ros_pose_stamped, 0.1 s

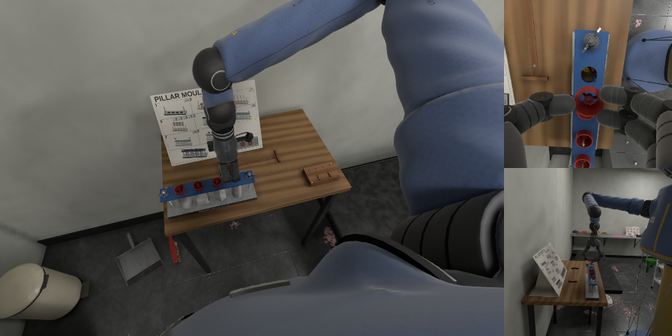R 560 -125 173, 1 0 -100, -99 14 -1, 25, tips 0 -26 159, 15 22 160, -15 21 160. Head -22 53. Camera 125 -34 783, 55 -22 -81, -38 -92 0
pose: {position: {x: 0.5595, y: -0.1251, z: 0.1732}, orientation: {x: -0.656, y: 0.755, z: -0.002, w: 0.006}}
gripper: {position: 0.0253}
thumb: {thumb_x: 0.0000, thumb_y: -0.0262, thumb_z: 0.1586}
index: {index_x: 0.0152, index_y: 0.0222, index_z: 0.1602}
middle: {middle_x: -0.0152, middle_y: 0.0211, middle_z: 0.1599}
head: {pan: -0.390, tilt: 0.932}

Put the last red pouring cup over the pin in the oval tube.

pose: {position: {x: 0.5543, y: -0.1313, z: 0.1709}, orientation: {x: -0.656, y: 0.755, z: -0.002, w: 0.006}}
gripper: {position: 0.0108}
thumb: {thumb_x: 0.0000, thumb_y: -0.0224, thumb_z: 0.1573}
index: {index_x: 0.0152, index_y: 0.0174, index_z: 0.1582}
middle: {middle_x: -0.0152, middle_y: 0.0185, middle_z: 0.1590}
